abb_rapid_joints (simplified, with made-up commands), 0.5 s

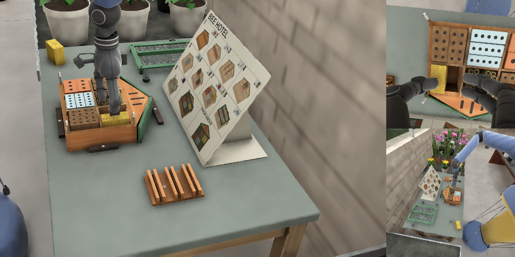R joints 89 67 -118 117 -66 -14 54, 559 -460 93, -1 -3 -100, 12 99 -3, 46, tips 0 -36 159, 15 33 160, -15 33 160. Torso joints 910. Base. Camera 281 -1409 754, 40 69 -60, 89 -45 7
MoveAbsJ [89.1,67.1,-118.2,116.9,-65.7,-14.2,53.9], v10, fine, tool0;
g_MoveTo 46.1;
Set_thumb [0.0,-35.7,158.5];
Set_index [15.2,32.8,159.9];
Set_middle [-15.2,32.8,160.2];
Set_torso [910.0];
Set_base [0.0,0.0,0.0];

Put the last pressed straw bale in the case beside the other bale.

MoveAbsJ [89.9,56.5,-119.9,123.6,-66.3,-17.7,48.9], v300, fine, tool0;
g_MoveTo 46.5;
Set_thumb [0.0,-35.4,158.4];
Set_index [15.2,33.5,159.7];
Set_middle [-15.2,33.5,160.1];
Set_torso [906.6];
